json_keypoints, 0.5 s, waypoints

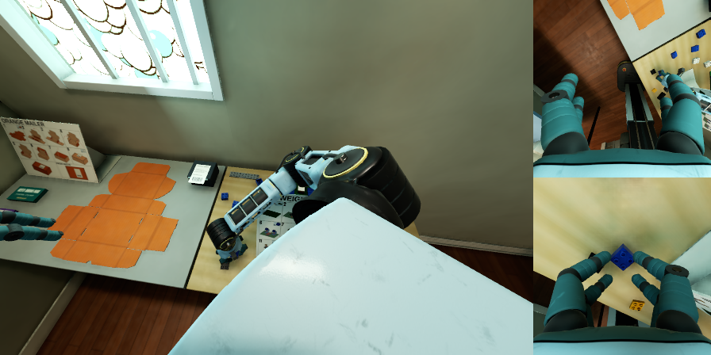R 306 -114 831, 0 -1 -100, -34 -94 1, 28, tips 19 -22 131, 19 22 131, -19 22 131, -19 -22 131. L 458 153 1266, 0 0 -100, 0 -100 0, 112, tips 19 66 131, 19 -66 131, -19 -66 131, -19 66 131. Base. Head -52 54. Camera 99 -57 1563, 36 -46 -81, -79 -62 0
{"right": {"points": [306.0, -112.8, 951.4, 314.1, -91.1, 831.3, 297.8, -136.0, 831.6], "thumb": [19.1, -22.0, 131.2], "index": [18.6, 21.9, 131.2], "middle": [-18.6, 22.0, 131.1], "ring": [-18.6, -22.1, 131.0]}, "left": {"points": [458.1, 153.2, 1386.2, 457.9, 87.3, 1266.2, 457.8, 219.0, 1266.2], "thumb": [18.6, 66.1, 131.0], "index": [18.6, -66.1, 131.1], "middle": [-18.6, -66.1, 131.1], "ring": [-18.6, 66.1, 131.0]}, "base": [0.0, 0.0, 0.000], "head": [-0.906, 0.942]}

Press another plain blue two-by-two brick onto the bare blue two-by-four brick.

{"right": {"points": [304.9, -116.2, 923.1, 311.7, -98.9, 803.1, 298.9, -134.0, 803.1], "thumb": [18.1, -17.0, 131.2], "index": [18.6, 16.9, 131.2], "middle": [-18.6, 17.0, 131.1], "ring": [-18.6, -17.1, 131.0]}, "left": {"points": [457.9, 153.3, 1386.2, 457.8, 87.4, 1266.2, 457.7, 219.1, 1266.2]}, "head": [-0.904, 0.941]}
